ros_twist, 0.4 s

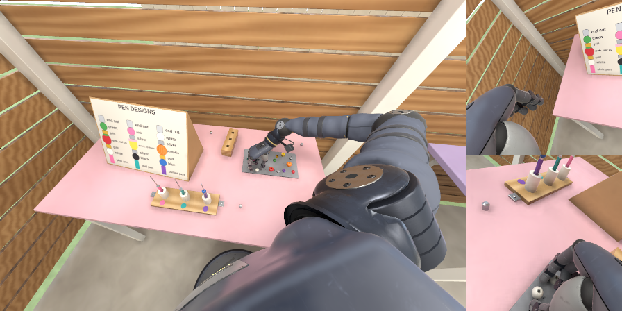R 381 -355 23, -19 9 -98, 42 91 0, 14, tips 15 27 125, 15 67 126, 6 44 74, -10 40 66, -21 39 59. L 445 354 442, 0 0 -100, -100 0 0, 96, tips 15 12 123, 21 -106 124, 4 -106 125, -13 -107 122, -28 -104 102. Base. Head -34 52. Camera 112 -42 625, 51 -35 -79, -56 -83 0

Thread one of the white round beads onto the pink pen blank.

right_twist: {linear: {x: 0.000, y: 0.000, z: 0.000}, angular: {x: 0.00, y: 0.00, z: 0.00}}
right_gripper: {position: 0.006}
right_thumb: {thumb_x: 0.000, thumb_y: 0.012, thumb_z: 0.000}
right_index: {index_x: 0.001, index_y: -0.014, index_z: 0.000}
right_middle: {middle_x: 0.000, middle_y: 0.000, middle_z: 0.000}
right_ring: {ring_x: 0.000, ring_y: 0.000, ring_z: 0.000}
right_little: {little_x: 0.000, little_y: 0.000, little_z: 0.000}
left_twist: {linear: {x: 0.000, y: 0.000, z: 0.000}, angular: {x: 0.00, y: 0.00, z: 0.00}}
left_gripper: {position: 0.096}
left_thumb: {thumb_x: 0.000, thumb_y: 0.000, thumb_z: 0.000}
left_index: {index_x: 0.000, index_y: 0.000, index_z: 0.000}
left_middle: {middle_x: 0.000, middle_y: 0.000, middle_z: 0.000}
left_ring: {ring_x: 0.000, ring_y: 0.000, ring_z: 0.000}
left_little: {little_x: 0.000, little_y: 0.000, little_z: 0.000}
cmd_vel: {linear: {x: 0.000, y: 0.000}, angular: {z: 0.000}}
head: {pan: 0.00, tilt: 0.00}
